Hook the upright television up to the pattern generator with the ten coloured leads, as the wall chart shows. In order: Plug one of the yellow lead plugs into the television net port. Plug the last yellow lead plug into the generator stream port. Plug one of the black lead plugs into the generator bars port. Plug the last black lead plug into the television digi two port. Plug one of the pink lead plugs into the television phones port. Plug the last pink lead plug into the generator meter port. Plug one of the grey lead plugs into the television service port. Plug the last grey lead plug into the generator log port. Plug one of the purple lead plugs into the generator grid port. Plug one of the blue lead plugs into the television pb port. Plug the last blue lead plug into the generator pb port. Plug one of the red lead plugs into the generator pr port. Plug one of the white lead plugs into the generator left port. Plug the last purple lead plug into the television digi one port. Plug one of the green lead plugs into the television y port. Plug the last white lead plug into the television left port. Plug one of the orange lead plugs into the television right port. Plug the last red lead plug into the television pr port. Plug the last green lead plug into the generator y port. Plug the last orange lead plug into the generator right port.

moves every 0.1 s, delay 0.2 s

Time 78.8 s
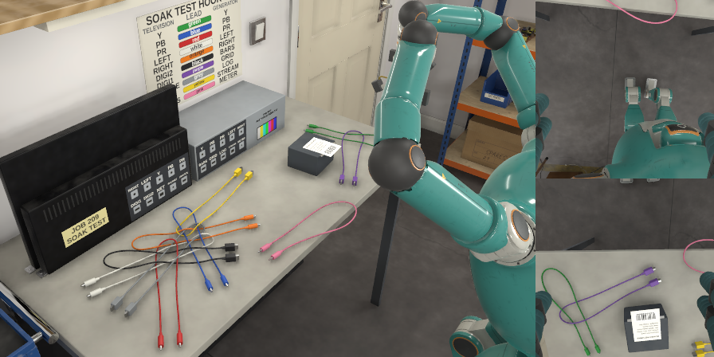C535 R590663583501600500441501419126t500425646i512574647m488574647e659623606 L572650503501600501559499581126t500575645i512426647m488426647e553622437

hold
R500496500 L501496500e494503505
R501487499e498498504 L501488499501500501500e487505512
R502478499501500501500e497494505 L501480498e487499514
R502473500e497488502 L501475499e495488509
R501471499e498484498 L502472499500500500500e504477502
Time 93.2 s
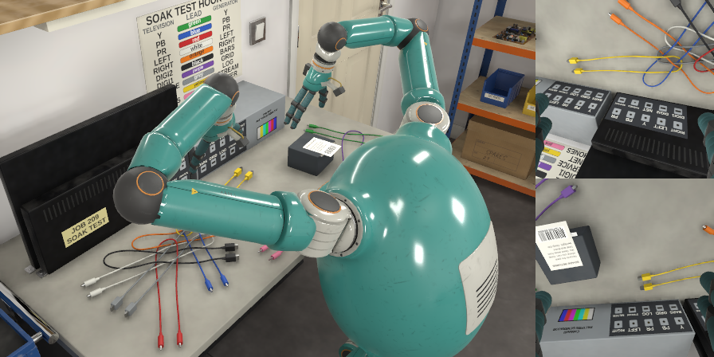C535 R526669573480597515438500422126t500425646i512574647m488574647e598626606 L466667513485591539435521427126t500575645i512426647m488426647e448627422

L502505480488498501500
L502504484490499501500
R500500500 L502502487492499502500
L501501490494499502500
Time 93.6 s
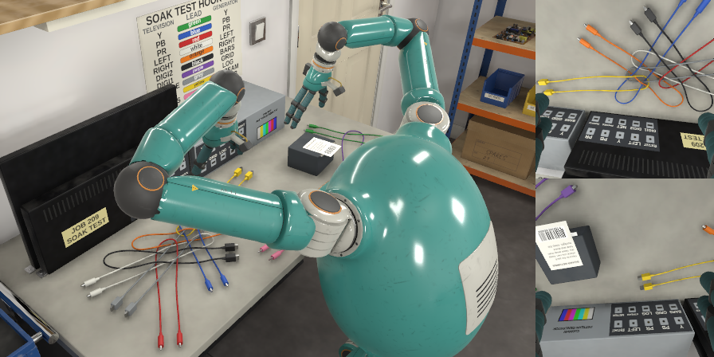C535 R526669573480597515438500422126t500425646i512574647m488574647e598626606 L467669504482596522437507423126t500575645i512426647m488426647e448626424

L500501492495500501500
L500501495497500500500
hold
hold
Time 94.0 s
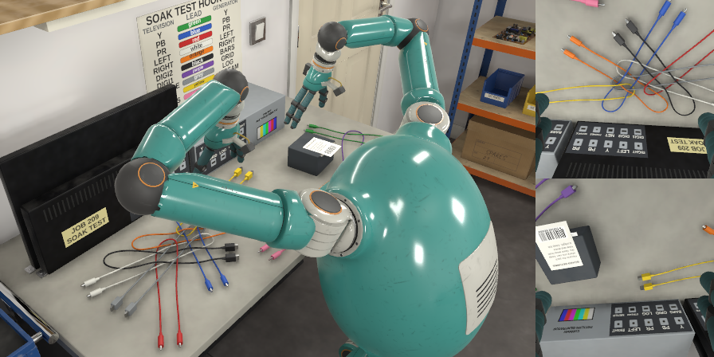C535 R526669573480597515438500422126t500425646i512574647m488574647e598626606 L467669500481597515437500422126t500575645i512426647m488426647e448625425

hold
R509503508500498499500t500508500i500492500m500492500 L503504512499504500500t500492500i500509500m500508500
R519505517499497498500t500512500i500488500m500488500 L505509524498508500500t500488500i500512500m500512500
R528508525498495497500t500511500i500489500m500489500 L508513534497513501500t500489500i500511500m500511500
R533509530498494497500t500509499i500490499m500490499 L510515540496517501500t500491499i500511499m500511499
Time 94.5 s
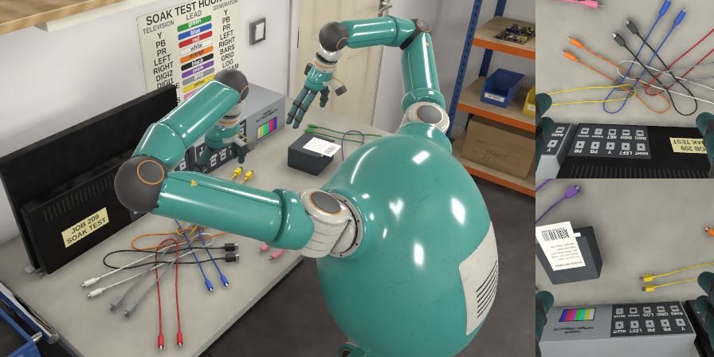C535 R528670575481597515439500421123t500429646i512569647m488569647e600626607 L468670503481597515434499425123t500571646i512431647m488431647e447625427

R538510534498493496500t500507500i500489500m500489500 L512518547495520502500t500493500i500511500m500511500
R542511538498492495500t500506500i500489500m500489500 L513521552495522503500t500494500i500511500m500511500
R542512538498492495500t500506500i500488500m500488500 L513521554495523503500t500494500i500512500m500512500
R540511535498492496500t500507500i500489500m500489500 L513522555496524503500t500493500i500512500m500512500e511511556
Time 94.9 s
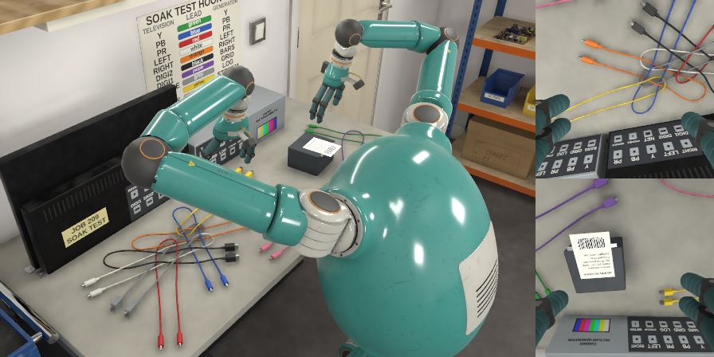C535 R545674590485599509448500415094t500442646i512553647m488553647e625632602 L473678524483598513415492448094t500558646i512447647m488447647e445629453

R534509530499493496500t500507500i500489500m500489500 L513521555496524504500t500493500i500512500m500512500e515510553
R530508526499494496500t500508500i500488500m500488500 L513521555497524505500t500492500i500512500m500512500e519512552
R525507522499496497500t500508500i500488500m500488500 L513522555497524505500t500491500i500512500m500512500e522514549
R519505517500498499500t500509500i500488500m500488500 L513521555498524505500t500491500i500512500m500512500e526512546
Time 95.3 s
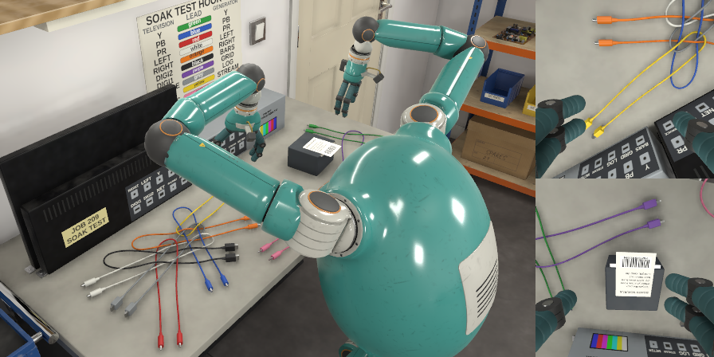C535 R560679604490599504457500410073t500450646i512540647m488540647e639634594 L478688548483598511403485482072t500550646i512461647m488461647e452635477

R511503510t500509500i500488500m500488500 L513523554498524506500t500491500i500512500m500512500
R504501503t500509500i500488500m500488500 L513524552499523506500t500490500i500511500m500511500
Rt500512500i500494500m500494500 L511529546499522506500t500488500i500505500m500505500
Rt500512500i500495500m500495500 L508533538500520506500t500488500i500504500m500505500
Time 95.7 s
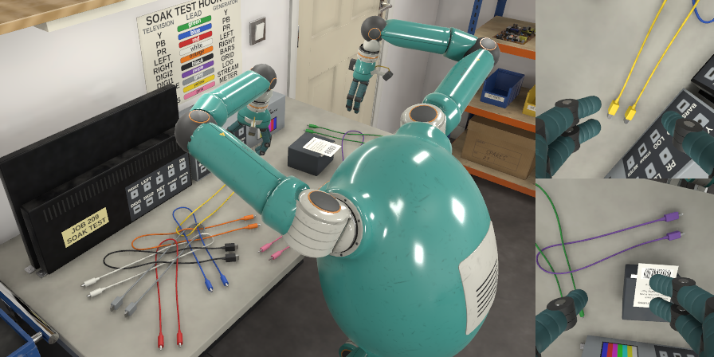C535 R565680608491600504459500409048t500461646i512526647m488526647e643634591 L484698571480597513404478517047t500539646i512475647m488474647e464641497

Rt500512500 L505535525501517505500t500487500
Rt500504499i500495499m500495499 L503535514501514504500t500496499i500505499m500505499
Rt500515495i500487496m500487496 L500531506501509502500t500485495i500513496m500513496e501514503
Rt500504499i500498499m500498499 L500526502500505501500t500495499i500503499m500503499
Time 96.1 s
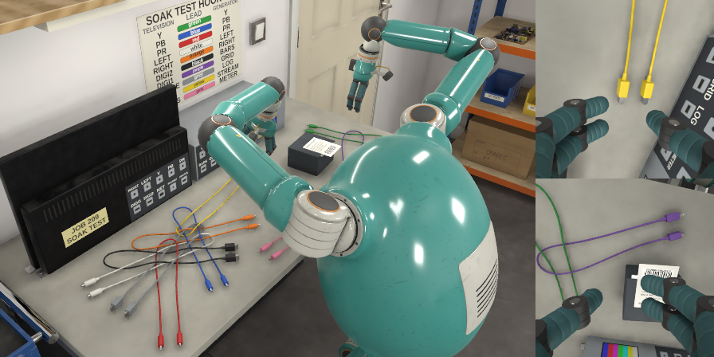C535 R565680608491600504459500409030t500474646i512521647m488521647e643634591 L486712583477596517414472541029t500525646i512479647m488479647e471650505

Rt500513496i500492497m500492497 L500514500t500486495i500508497m500508497
Rt500497502i500507502m500507502 Lt500504502i500493502m500493502
Rt500497502i500506502m500506502
Lt500507503
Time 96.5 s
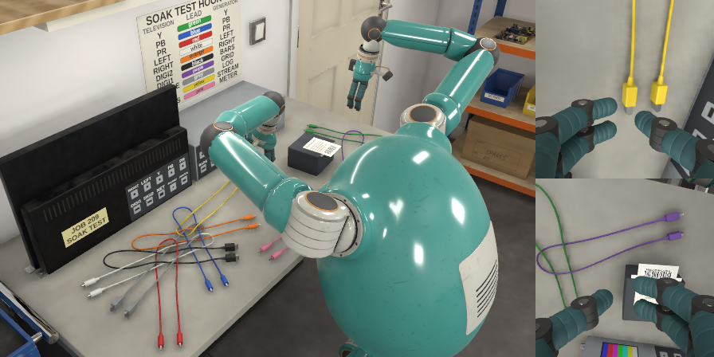C535 R565680608491600504459500409014t500483643i512514644m488514644e643634591 L486719584477596518416471545012t500515642i512486644m488486644e471653506

L499501500501500501500t500499501i500502501m500502501
L498507499503501504500
L496513498505502507500t500496500
L496516497506502509500i500502499m500502499
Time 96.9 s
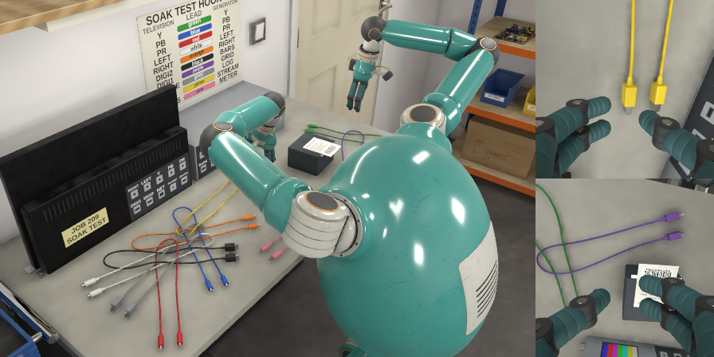C535 R565680608491600504459500409025t500478645i512521647m488521647e643634591 L486720584474595520417468545020t500520645i512482647m488482647e471653505

L496516497506501509500i500501500m500501500
L498515499504501506500t500497499i500504499m500504499
L499513500t500501500i500499500m500499500
L500511500t500500501i500499500m500499500
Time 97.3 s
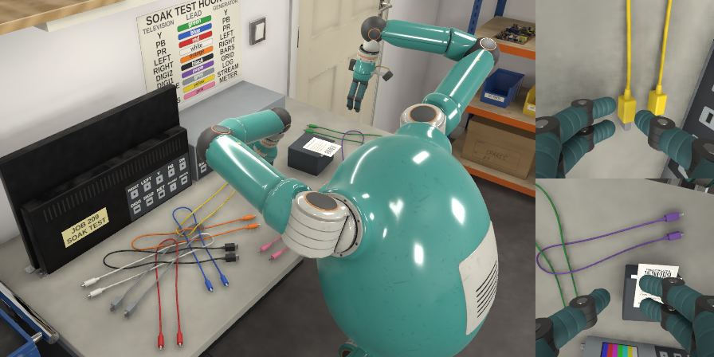C535 R565680608491600504459500409025t500478645i512521647m488521647e643634591 L484727583464589528422455544015t500517645i512485646m488485646e469655504

L499508500t500501501
L497504502
L494503503
L492504504
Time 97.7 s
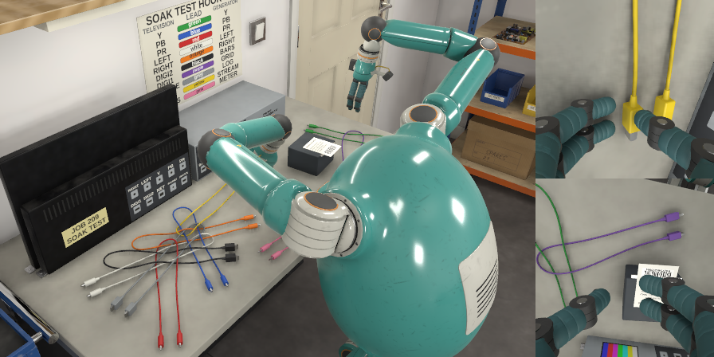C535 R565680608491600504459500409025t500478645i512521647m488521647e643634591 L484730583464589528423454544016t500517645i512484646m488484646e470657505

L492504504
L493504504
L494505503t500498500
L495505503
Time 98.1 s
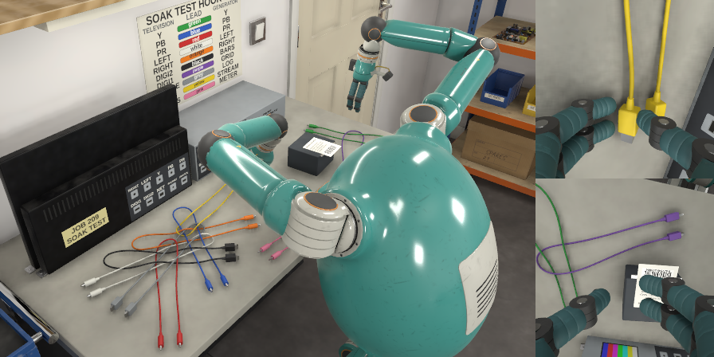C535 R565680608491600504459500409025t500478645i512521647m488521647e643634591 L480730585464589528423454544017t500519646i512485646m488484646e470658505

L495505503t500499500i500501502m500503501
Li500501502m500503501
Lt500497499i500496502m500499501
Lt500491497i500498500m500500499
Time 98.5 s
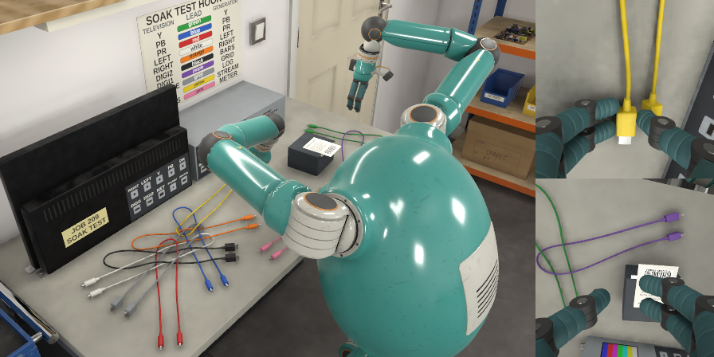C535 R565680608491600504459500409025t500478645i512521647m488521647e643634591 L479730586464589528423455544014t500519646i512489645m488487646e470659505

Lt500486495i500501499m500503498
Lt500485494i500504498m500506497
L499504500499500499500m500507497
L498501501495500492500i500506498m500508497
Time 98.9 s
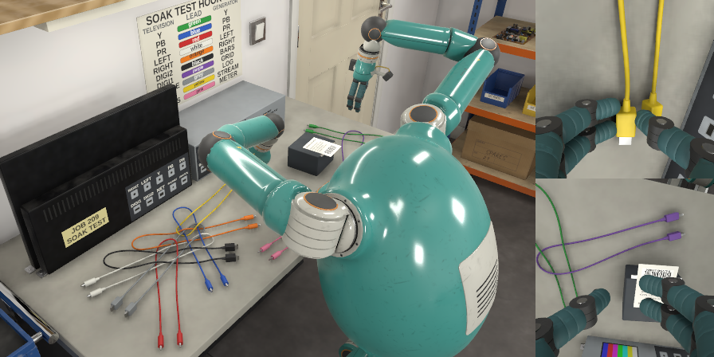C535 R565680608491600504459500409025t500478645i512521647m488521647e643634591 L479731586464589528423455544012t500516645i512488645m488486646e470659505

L497499501491500485500i500505499
L496500502490500482500
L496501502490500482500t500493498i500502500m500506499
L496502502490500482500t500492497i500503499m500507498
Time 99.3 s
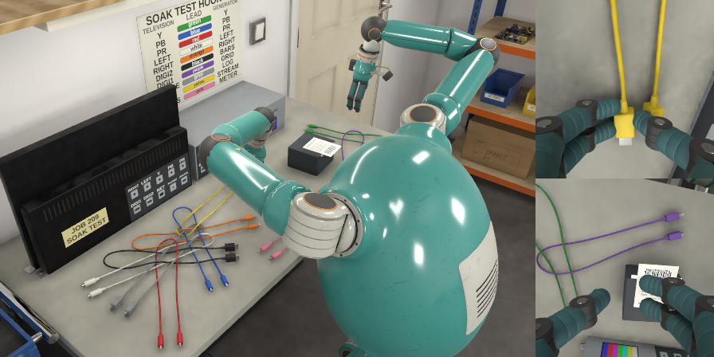C535 R565680608491600504459500409025t500478645i512521647m488521647e643634591 L478731586480596518416474548011t500515645i512488645m488486646e470661505

L497503502490500484500
L499503501494500490500t500491496i500505498m500508497
L500503500498500496500t500490496i500506498m500509497
Lt500489496
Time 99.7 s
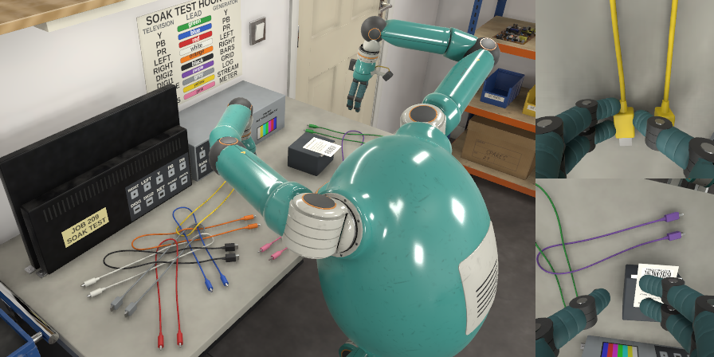C535 R565680608491600504459500409025t500478645i512521647m488521647e643634591 L477731586503600506413499550011t500515645i512488645m488486646e477665509

hold
L501501500t500488495i500507497m500511496
L501493500t500485494
L500482500
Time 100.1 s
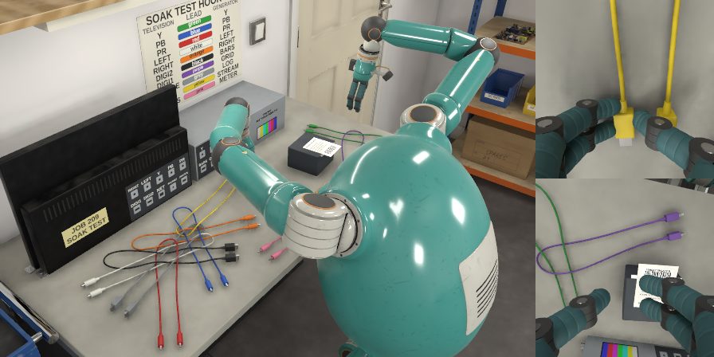C535 R565680608491600504459500409025t500478645i512521647m488521647e643634591 L478731586504600506413501550010t500515645i512489645m488486646e477665509

L499470499500496501500t500488495i500506498m500509497
L500463498500491500500t500490496i500504499m500508497e495476498
L496457494499484500500e492471493
L490454487499477500500
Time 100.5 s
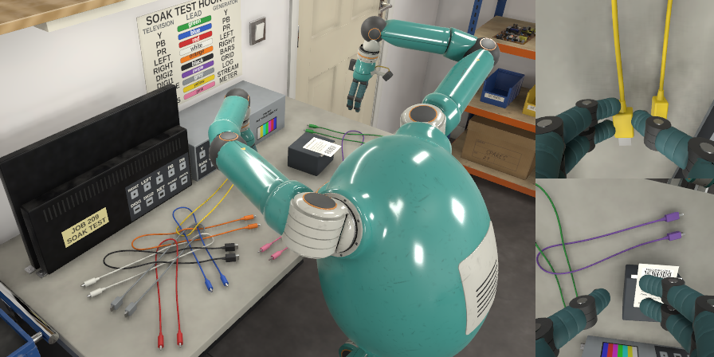C535 R565680608491600504459500409025t500478645i512521647m488521647e643634591 L478720586503600506410500544010t500514645i512488645m488485646e475659508

L481461475499473499500i500505498
L471472464499472499500
L464486457499471499500i500506498m500510497
L462495455499471499500e464492457
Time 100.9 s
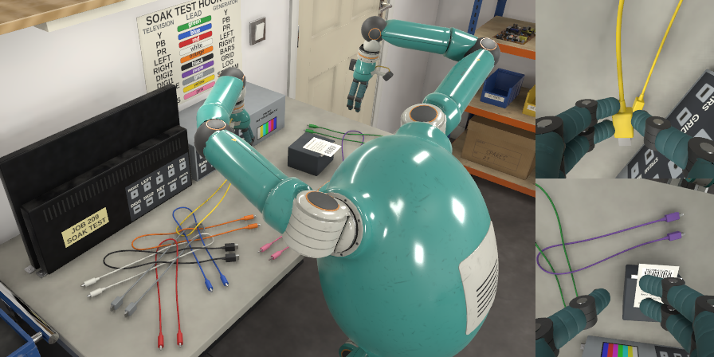C535 R565680608491600504459500409025t500478645i512521647m488521647e643634591 L470704576500600506400500508010t500514645i512488645m488485646e464649499

L462500455499471499500t500488495i500507497m500511496e468493456
L462500455499471499500t500489496i500506498m500510497
L462504455498472499500t500490496i500505498m500509497
L461506458499472499500
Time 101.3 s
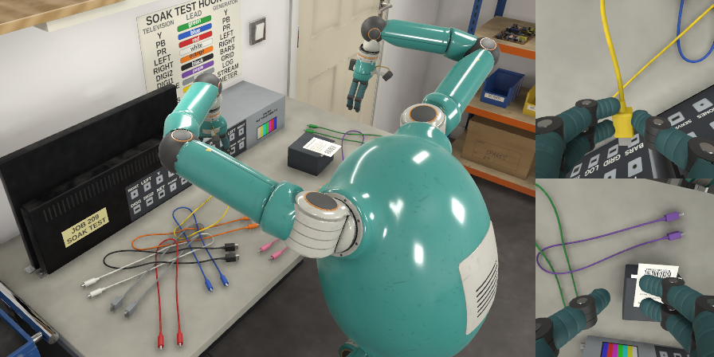C535 R565680608491600504459500409025t500478645i512521647m488521647e643634591 L454703556499600505406500466010t500514645i512488645m488485647e450646479

L464517469499474499500i500506498
L467527479499477499500e492510482
L475532492499486500500e497512495
L482532501499494500500
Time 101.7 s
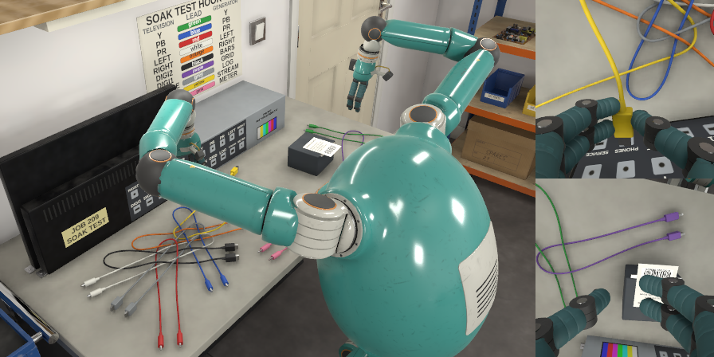C535 R565680608491600504459500409025t500478645i512521647m488521647e643634591 L439710542498600503426501433010t500514645i512488645m488485647e443649466

L487530506
L491524507
L495513504
L499505501
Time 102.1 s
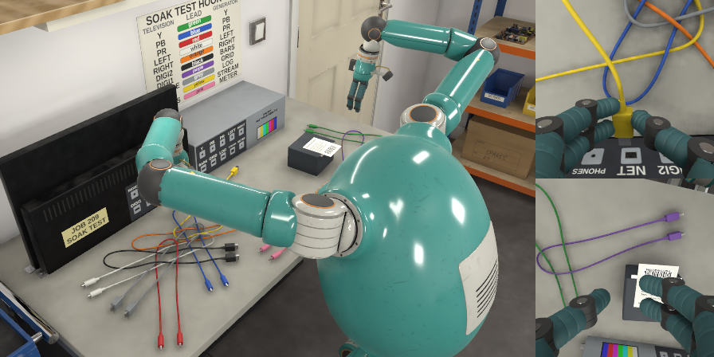C535 R565680608491600504459500409025t500478645i512521647m488521647e643634591 L433722543498600502430500429010t500514645i512488645m488485647e444656469

L500500500501500501500
hold
hold
L496501502502500500500
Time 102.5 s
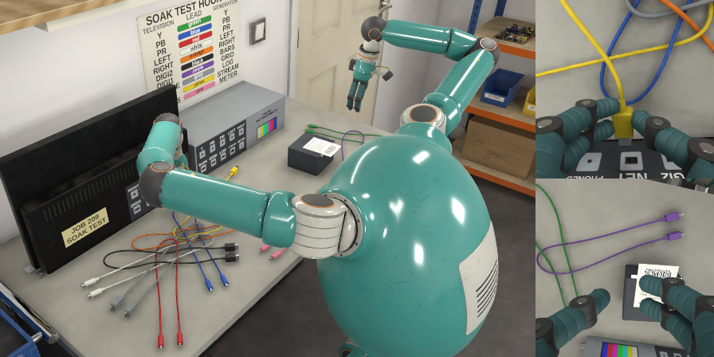C535 R565680608491600504459500409025t500478645i512521647m488521647e643634591 L432723543497600503430500429010t500514645i512488645m488485647e444656469

L492501503505500501500
L489502503506500502500
L490502504506500502500
L493502504504500501500
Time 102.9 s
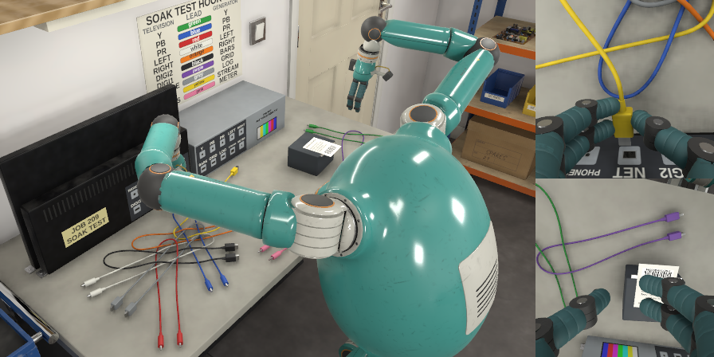C535 R565680608491600504459500409025t500478645i512521647m488521647e643634591 L429723545496600509429503429010t500514645i512488645m488485647e443657467

L495501503
L496500503
L497500503
L496500503
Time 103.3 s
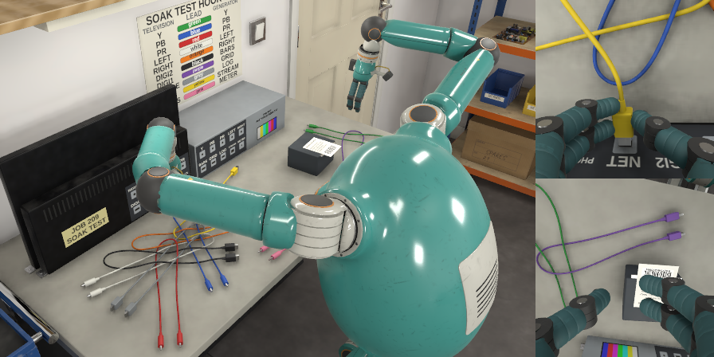C535 R565680608491600504459500409025t500478645i512521647m488521647e643634591 L427724546495599512429505429010t500514645i512488645m488485647e443658467

L496500504
Lt500489496m500510497
Lt500488495i500508497m500511496
Lt500486494i500509497m500513495
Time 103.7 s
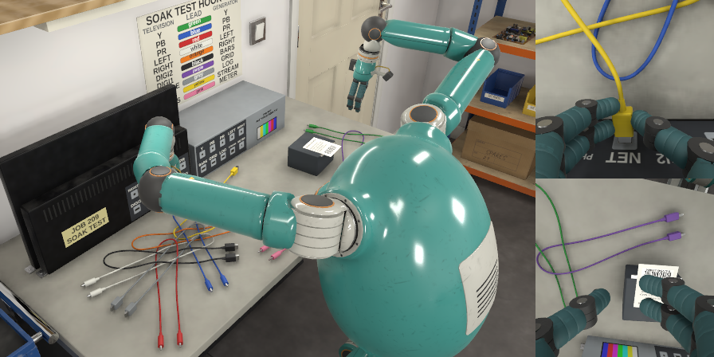C535 R565680608491600504459500409025t500478645i512521647m488521647e643634591 L426724547495599512429505429010t500514645i512488646m488485647e444658468

Lt500485494
Lt500482491i500512495m500516493
L497500502t500475486i500519491m500522490
L496500503t500474485i500520491m500524489
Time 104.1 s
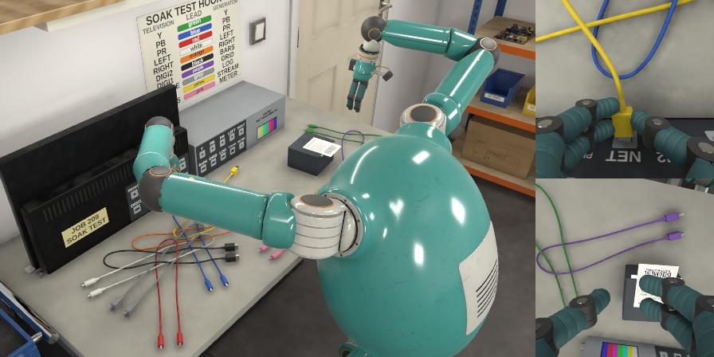C535 R565680608491600504459500409025t500478645i512521647m488521647e643634591 L426724547495599512429505429010t500513645i512488646m488485647e444658468

L495499504t500474485
L493499506
L492499507
L491499507
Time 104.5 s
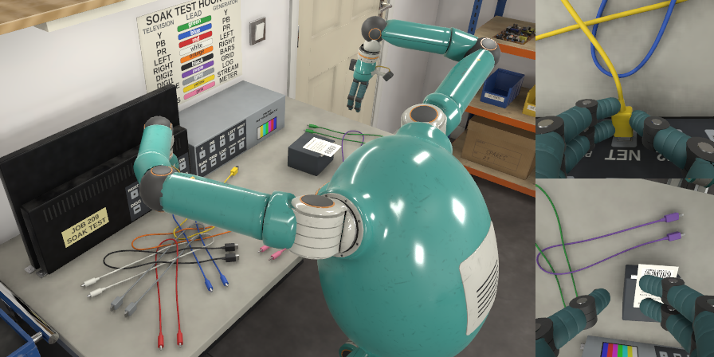C535 R566680608491599504459500409025t500478645i512521647m488521647e643634591 L425724548496599511429505429009t500512644i512488645m488485647e444659469

L491500508
L492500507
hold
L492500507
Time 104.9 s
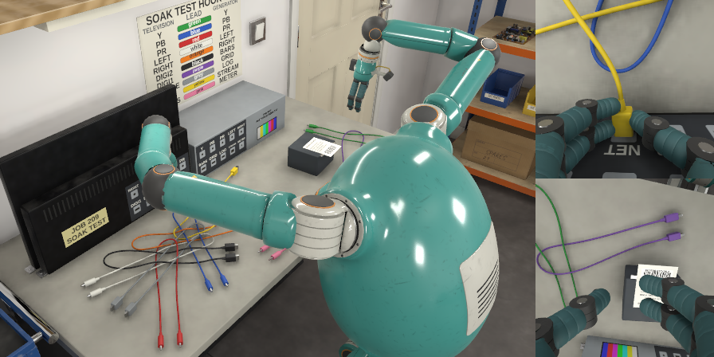C535 R566680608491599504459500409025t500478645i512521647m488521647e643634591 L424724548496599511429505430009t500512644i512488645m488485647e445659471

hold
hold
R486504499499504500500 L496500504
R472507496498509500500 L500500501i500519491m500523489
R461509493497516501500 L500500500t500482491i500513495m500517493
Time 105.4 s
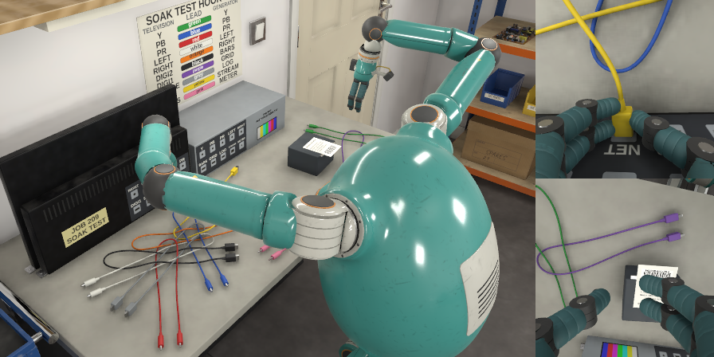C535 R564680607491599504457500410025t500478645i512521647m488521647e642634592 L424724548496599511429505430009t500512644i512488645m488485647e445659471

R455510490497521502500 L501498500t500497498i500500499m500504498
R450512487496524503500 L504489498t500508501i500492501m500495500e499490496
R445513486496527504500e451501522 L507478494t500510501i500490501m500494500
R442513485496529504500e446503520 L511468489500501500500t500510501m500494500
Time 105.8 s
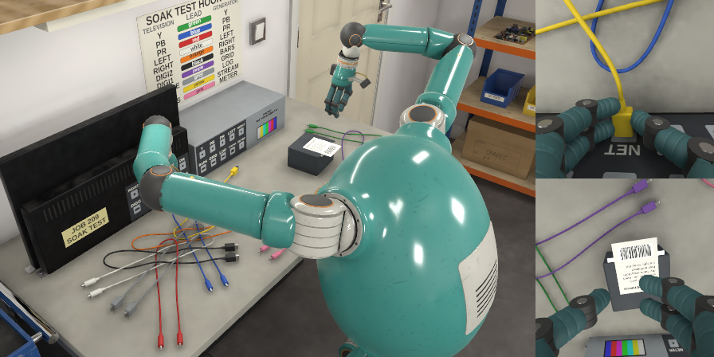C535 R545685603490599502433495426025t500478645i512521647m488521647e626635603 L425723548495599512429505429012t500515645i512487645m488484647e444657469

R441513485496529504500e446504516 L512467482t500505501i500496501m500497500
R440514484496530505500 L513462474500502500500t500501500
R441513484497529506500 L513464465499502500500t500499500
R441514484498529506500 L510469455499502500500
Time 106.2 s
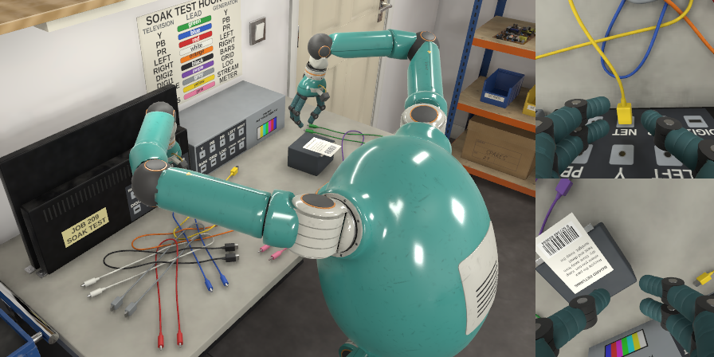C535 R520691597486599502409488461025t500478645i512521647m488521647e602636610 L430708541495599512428505430027t500523646i512479647m488479647e442649460

R442515485498529506500 L508476449499502500500e498483451
R441516485499530506500 L506483444498503500500e501485447
R444518486499529506500 L505486444498503500500e504489448
R451527489500527506500 L504488443e508490446
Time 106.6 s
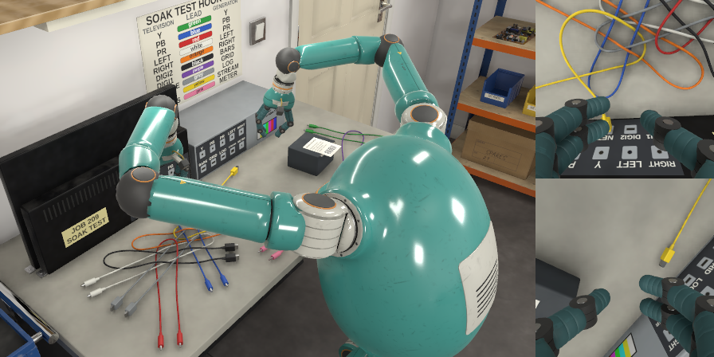C535 R494697590480598507402480503025t500478645i512521647m488521647e578639609 L434697520494599511426503433026t500522646i512479647m488479647e441642439

R460533493501525505500 L504486444499502500500
R473538498501522505500 L505486444499503500500
R484538502501519504500 L505486443499503500500
R491533503501512503500e489514497 L505487444498502500500
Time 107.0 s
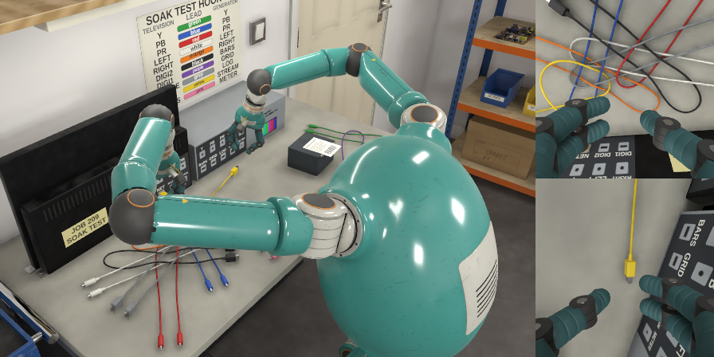C535 R477711586478596516411473537025t500478645i512521647m488521647e560646605 L436691495494599510424502436026t500522646i512479647m488479647e446638415

R496526503500506502500 L505487445498502500500
R498515502 L504487449499502500500
L503488453499502501500
R500500500 L503490458499502501500
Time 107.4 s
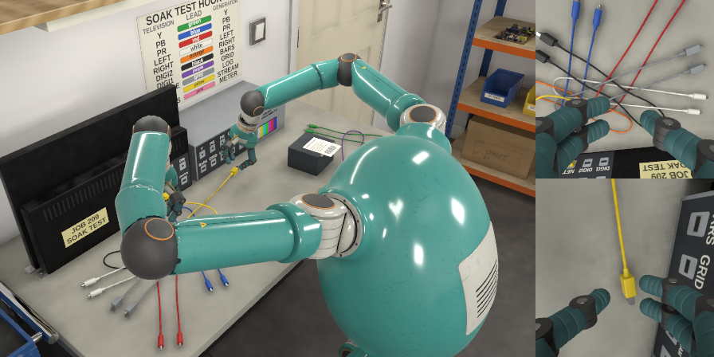C535 R474722587477596518417471548025t500478645i512521647m488521647e556651604 L439686472494599509422501438026t500522646i512479647m488479647e458635394

L503492464
L502493470499501500500
L502495476
L501497487
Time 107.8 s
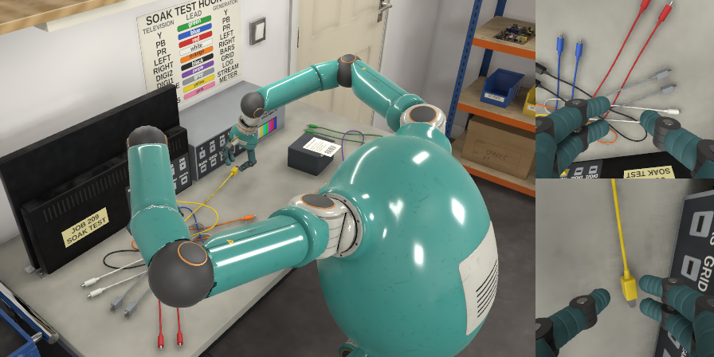C535 R474722587477596518417471548025t500478645i512521647m488521647e556651604 L440682456494599509420500440026t500522646i512479647m488479647e471634382

L500499496
hold
hold
R501504502503498504500t500504500i500496500m500496500 L500500500
